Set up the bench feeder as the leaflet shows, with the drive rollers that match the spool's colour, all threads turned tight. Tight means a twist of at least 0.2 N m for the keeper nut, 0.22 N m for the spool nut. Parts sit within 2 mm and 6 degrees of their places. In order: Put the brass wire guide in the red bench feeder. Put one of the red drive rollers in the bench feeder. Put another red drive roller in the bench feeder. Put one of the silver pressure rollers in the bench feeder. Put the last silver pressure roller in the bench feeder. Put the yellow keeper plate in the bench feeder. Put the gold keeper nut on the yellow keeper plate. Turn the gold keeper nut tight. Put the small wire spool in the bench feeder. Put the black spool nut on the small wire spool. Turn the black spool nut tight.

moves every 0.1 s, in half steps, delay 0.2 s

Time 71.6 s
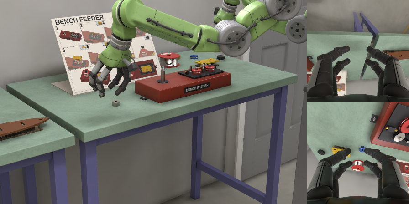C519 R567606742478593530437510423031t519476647i518523647m482523647r482477647e634581677 L463613599471594518427490433040t518528646i518472646m482472646r482528647e555573598

R561494576508482493500 L475516564503464500500
R554496568509484494500 L485514566504462501500
R544496551506488495500 L497514568504462501500
R530496533505494496500 L507514568503464500500
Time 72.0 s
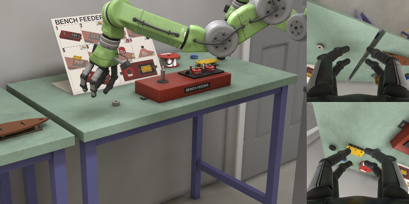C519 R580606759478592532449518416031t519476647i518523647m482524647r482477647e636580682 L455616611470595511447493416040t518528646i518472646m482472646r482528647e549574601

R517496518504498498500 L512514567504464498500
L518516566504464501500
R503498500500500500500 L523516565506464502500
L531516566506464502500
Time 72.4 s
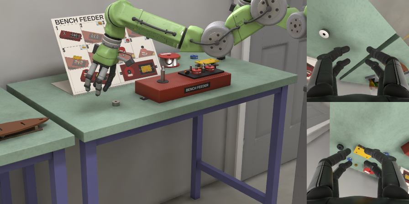C519 R587606768478591534455522413031t519476647i518523647m482524647r482477647e637579686 L455620626468595504472495404040t518528646i518472646m482472646r482528647e548576606

L532514564504466501500
L531514559504468501500
L525510546503476502500
L518506529503484502500
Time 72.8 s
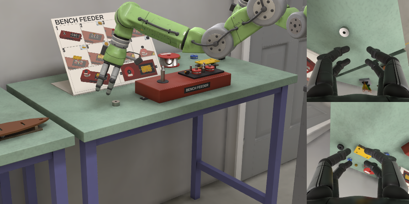C519 R587605768478591534455522413031t519476647i518523647m482524647r482477647e637579686 L460624640467594498498498400040t518528646i518472646m482472646r482528647e551578610

L509502514502492501500
hold
L503498500
hold
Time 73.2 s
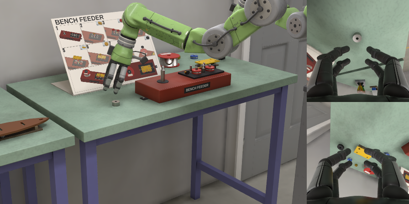C519 R587605768478591534455522413031t519476647i518523647m482524647r482477647e637579686 L464625647466594495512499401040t518528646i518472646m482472646r482528647e552579613

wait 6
R500498497
hold
hold
hold
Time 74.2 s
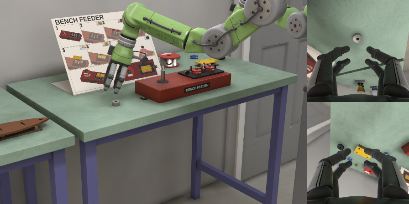C519 R587605768478591534455522413031t519476647i518523647m482524647r482477647e637579686 L464625647466594495512499401040t518528646i518472646m482472646r482528647e552579613

L500508500
L502518501503498500500
L503532500
L503542500
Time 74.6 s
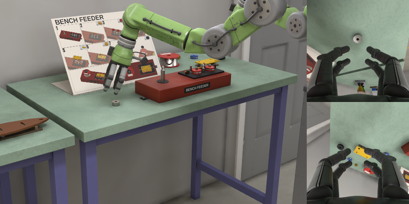C519 R587605768478591534455522413031t519476647i518523647m482524647r482477647e637579686 L464627648466594495512499401040t518528646i518472646m482472646r482528647e552579613

L503540500
L503528500
L501518498
L501514498
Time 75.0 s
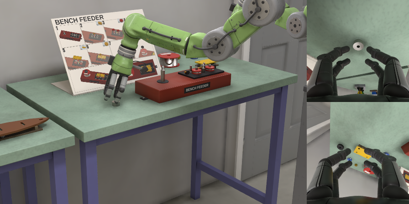C519 R587605768478591534455522413031t519476647i518523647m482524647r482477647e637579686 L464635648466594496513500401040t518528646i518472646m482472646r482528647e552581612

L501508498
hold
hold
hold
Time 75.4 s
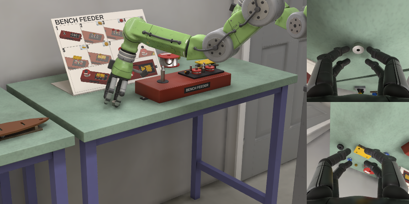C519 R587605768478591534455522413031t519476647i518523647m482524647r482477647e637579686 L464638648466594496513500401040t518528646i518472646m482472646r482528647e552581612

hold
Lt500495500i500505500m500505500r500495500
Lt500489500i500510500m500510500r500489500
Lt500498500i500503500m500503500r500496500
Lt500494498i500510497m500510497r500490497
Lt500489496i500517494m500516494r500483494
Lt500485495i500520493m500520493r500481493
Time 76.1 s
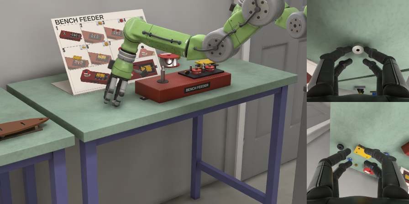C519 R587605768478591534455522413031t519476647i518523647m482524647r482477647e637579686 L464638648466594496512500401027t518521647i518478646m482479646r482521647e552581612

Lm500513496
Li500518494
Lr500495498
Li500519493
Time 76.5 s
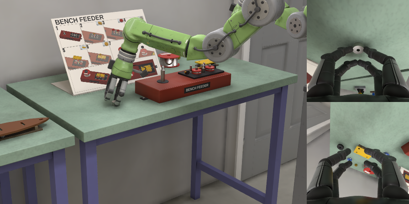C519 R587605768478591534455522413031t519476647i518523647m482524647r482477647e637579686 L464638648466594496512500401022t518519646i518481645m482494641r482506641e552581612

L503492500
L503480500
L505466506500502500500
L512456521498508499500
